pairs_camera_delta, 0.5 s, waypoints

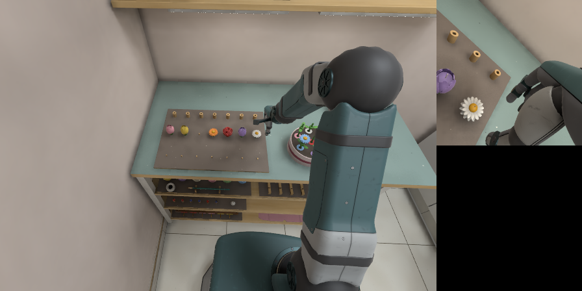R 202 -80 897, 0 57 82, 5 -82 57, 33, tips 15 13 124, 15 80 125, 7 44 74. Camera 790, 0 -57 -82

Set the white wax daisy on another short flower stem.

position x=-30 y=-5 z=+21 rotation rx=+0.2 ry=-0.3 rz=-0.3 grip=+1 thumb thumb_x=+0 thumb_y=-1 thumb_z=+0 index index_x=+0 index_y=+0 index_z=+0 middle middle_x=+0 middle_y=+0 middle_z=+0
